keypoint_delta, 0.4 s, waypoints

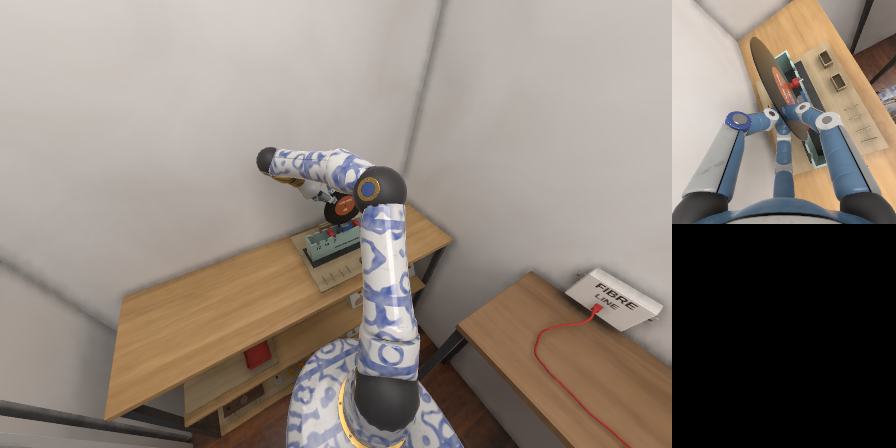R -14 459 626, 62 70 34, -28 61 -74, 0, tips 0 -5 145, 7 4 146, -5 3 145. Base. Camera 1532, 0 68 73, 100 0 0

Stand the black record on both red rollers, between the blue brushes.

R500547502514473533488528463t500528476i462478460m535480461 B500500500
